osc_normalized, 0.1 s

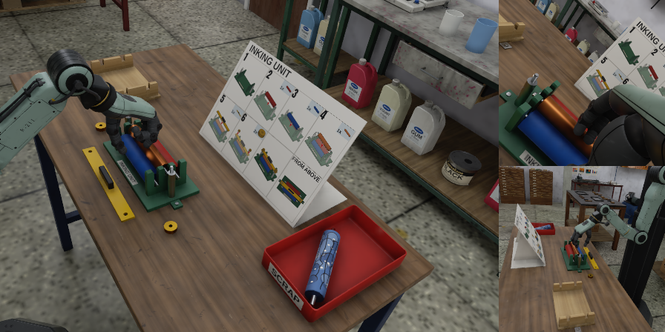R 400 -324 101, -4 -5 -100, 78 -63 0, 40, tips 20 27 148, 31 88 150, 8 85 149, -14 48 80. Camera -377 -648 776, 75 4 -66, 16 -98 12

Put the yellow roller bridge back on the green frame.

[-0.069, 0.079, -0.065, 0.021, -0.016, -0.052, 0.42, 0.000, 0.000, 0.000, 0.000, 0.000, 0.000, 0.000, 0.000, 0.000, 0.000, 0.000, 0.000]
